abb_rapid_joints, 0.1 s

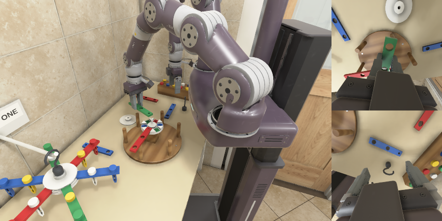R joints 54 20 40 124 2 -4 -73, 193 -372 965, 0 0 -100, 29 -96 0, 94. L joints -49 56 10 76 0 39 4, 374 -175 968, -1 2 -100, -72 -70 -1, 25. Torso joints 841. Base. Camera 235 596 1465, 0 -83 -56, -100 -1 1
T_ROB_R: MoveAbsJ [53.8,20.1,40.2,123.9,2.0,-4.1,-72.6], vmax, fine, tool0;
T_ROB_R: g_MoveTo 94.0;
T_ROB_L: MoveAbsJ [-49.3,55.7,10.3,76.4,-0.5,38.5,4.1], vmax, fine, tool0;
T_ROB_L: g_MoveTo 24.8;
Set_torso [840.6];
Set_base [0.0,0.0,0.0];

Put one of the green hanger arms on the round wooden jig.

T_ROB_R: MoveAbsJ [53.7,20.1,40.3,123.9,1.8,-4.3,-72.4], vmax, fine, tool0;
T_ROB_L: MoveAbsJ [-51.0,61.2,9.5,71.7,-0.4,38.2,0.2], vmax, fine, tool0;
T_ROB_L: g_MoveTo 0.0;
